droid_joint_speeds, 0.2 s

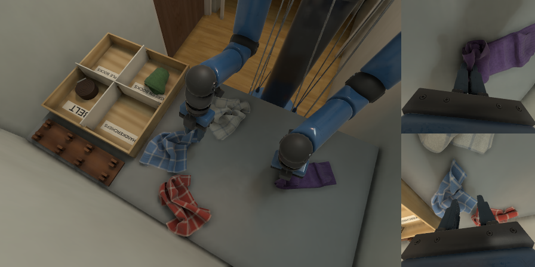R joints 9 -2 124 -1 -108 5, 442 -274 116, 24 -5 -97, 23 97 1, 39. L joints -30 9 93 -12 -109 22, 440 57 26, 1 23 -97, 8 97 23, 9. Torso joints 656. Base. Camera 660 -139 731, -33 -17 -93, -36 93 -4

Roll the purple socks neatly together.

[0.00, 0.00, 0.00, 0.00, 0.00, 0.00, 0.59, 0.03, 0.02, 0.07, 0.11, -0.04, 0.12, 0.95, 0.000, 0.000, 0.000, 0.00]
